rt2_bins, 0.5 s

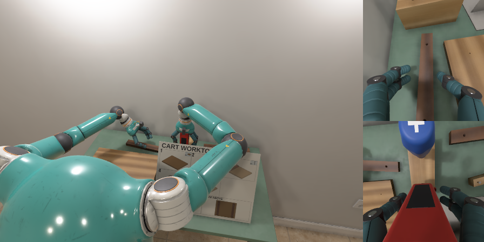R 536 -175 138, 1 -1 -100, 5 -100 1, 66, tips 0 -42 146, 12 41 147, -12 41 146. L 596 54 52, 11 -60 -80, -98 5 -17, 52, tips 0 35 146, 12 -34 147, -12 -34 147. Base. Camera -265 -321 886, 79 16 -60, 23 -97 3

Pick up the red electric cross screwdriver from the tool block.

0 130 130 132 128 128 128 121 128 128 128 128 128 128 128 128 128 128 128 128 128 128 128 148 128 128 128 128 128 128 128 128 128 128 128 128
